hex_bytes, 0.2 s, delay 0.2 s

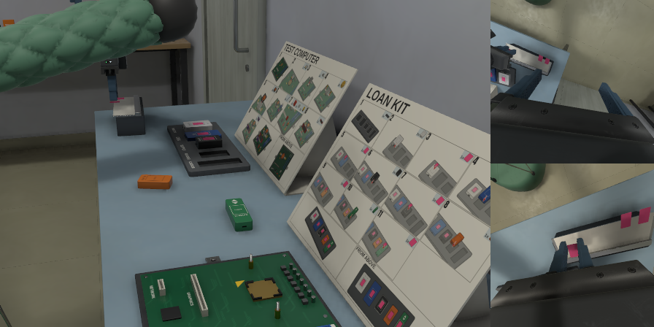R -380 357 1459, 0 100 1, -17 -1 99, 19. L -529 108 1683, 0 100 0, -41 0 91, 110. Camera 466, 0 36 93, 100 0 0

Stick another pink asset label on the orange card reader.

75A5BF82C7EE7FE853DE37FD803802800800801000
